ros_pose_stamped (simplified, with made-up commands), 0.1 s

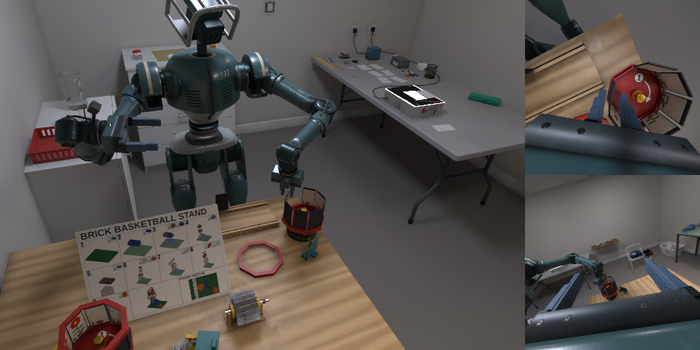R 542 -254 1313, 21 97 -7, 97 -22 -5, 110. L 444 200 934, -19 15 -97, 64 77 -1, 24. Base. Camera 1436 -318 1789, -76 32 -57, 36 93 3
right_pose: {position: {x: 0.5419, y: -0.2538, z: 1.3133}, orientation: {x: -0.580, y: -0.445, z: -0.522, w: 0.440}}
right_gripper: {position: 0.1100}
left_pose: {position: {x: 0.4443, y: 0.2001, z: 0.9345}, orientation: {x: -0.337, y: -0.933, z: -0.036, w: 0.117}}
left_gripper: {position: 0.0240}
base: {forward: 0.0000, left: 0.0000, turn_left: 0.000}

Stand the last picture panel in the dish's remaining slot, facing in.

right_pose: {position: {x: 0.5417, y: -0.2539, z: 1.3133}, orientation: {x: -0.580, y: -0.445, z: -0.522, w: 0.440}}
left_pose: {position: {x: 0.4333, y: 0.1855, z: 0.9725}, orientation: {x: -0.370, y: -0.921, z: -0.040, w: 0.116}}
base: {forward: 0.0000, left: 0.0001, turn_left: 0.000}
